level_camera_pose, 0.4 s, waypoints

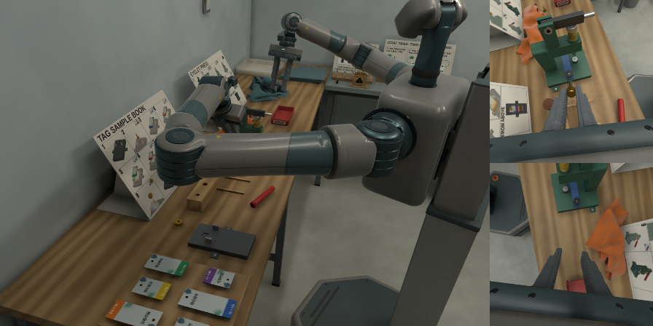R 152 521 1512, -15 97 -21, -82 0 57, 40. L -23 571 1152, 22 82 53, 92 1 -39, 17. Base. Camera 751, 1 51 86, 100 -3 0
R538630628485597479418500557040 L494643538522582553592501461017 B500500500

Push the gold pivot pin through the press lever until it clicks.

L496638554528535590596500470000
